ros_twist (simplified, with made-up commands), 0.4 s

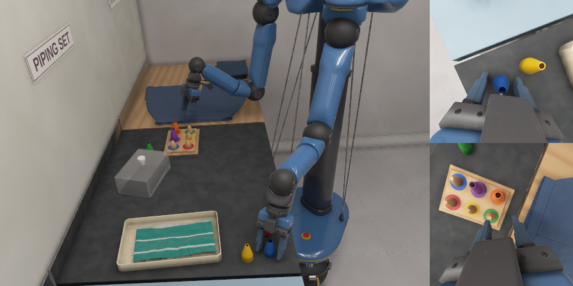R 458 -320 916, 30 -8 -95, 1 -100 8, 47. L 597 495 818, 33 18 -92, 47 -88 0, 58. Base. Camera 1080 1098 1692, -40 -75 -53, -86 51 -6

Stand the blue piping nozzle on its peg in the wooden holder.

right_twist: {linear: {x: 0.000, y: 0.000, z: 0.000}, angular: {x: 0.00, y: 0.00, z: 0.00}}
right_gripper: {position: 0.047}
left_twist: {linear: {x: 0.000, y: 0.000, z: 0.000}, angular: {x: 0.00, y: 0.00, z: 0.00}}
left_gripper: {position: 0.028}
cmd_vel: {linear: {x: 0.000, y: 0.000}, angular: {z: 0.000}}
